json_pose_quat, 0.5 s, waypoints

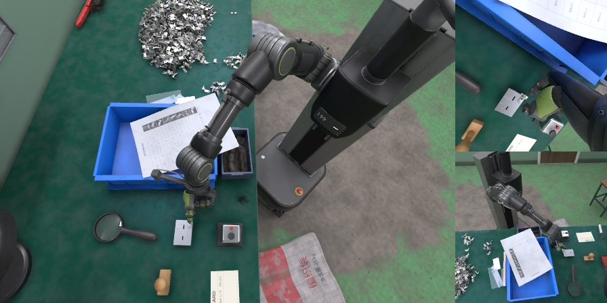R 627 -89 815, 63 51 -59, -53 -27 -80, 15, tips 16 29 113, 18 69 113, 6 50 70, -12 46 63, -26 43 58. Camera 661 17 1501, -33 -24 -91, -72 69 8
{"arm": {"position": [0.627, -0.089, 0.815], "rotation": [0.422, -0.780, 0.430, -0.169], "gripper": 0.015, "thumb": [0.016, 0.029, 0.113], "index": [0.018, 0.069, 0.113], "middle": [0.006, 0.050, 0.070], "ring": [-0.012, 0.046, 0.063], "little": [-0.026, 0.043, 0.058]}}

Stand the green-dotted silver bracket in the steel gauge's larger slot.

{"arm": {"position": [0.630, -0.087, 0.800], "gripper": 0.013, "thumb": [0.016, 0.030, 0.113], "index": [0.018, 0.071, 0.113], "middle": [0.006, 0.050, 0.071], "little": [-0.025, 0.043, 0.058]}}
